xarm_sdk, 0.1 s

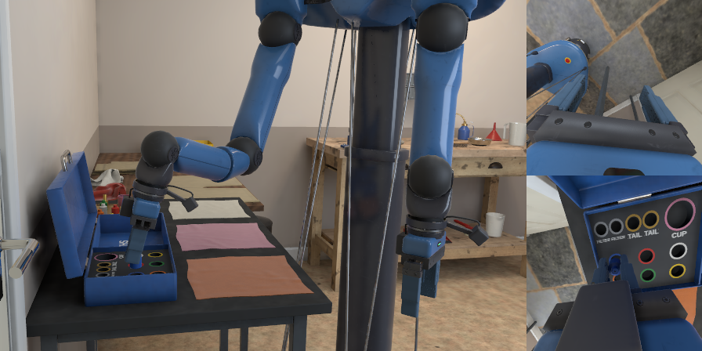R 616 -214 91, 18 -17 -97, -68 -74 0, 23. L 430 320 72, 0 0 -100, 100 0 0, 94. Base. Camera 1352 588 455, -82 -54 -18, -56 83 3
right.set_servo_cartesian([616.4, -213.6, 91.2, 179.9, -14.3, -42.6])
right.set_gripper_position(205)
left.set_servo_cartesian([430.0, 320.0, 71.9, -180.0, 0.0, 90.2])
left.set_gripper_position(850)
base.move(0.0, 0.0, 0.0)

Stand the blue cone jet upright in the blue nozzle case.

right.set_servo_cartesian([616.1, -213.9, 82.3, 180.1, -14.4, -42.6])
right.set_gripper_position(166)
left.set_servo_cartesian([429.9, 319.9, 72.0, -180.0, 0.0, 90.2])
base.move(0.2, 0.0, 0.0)
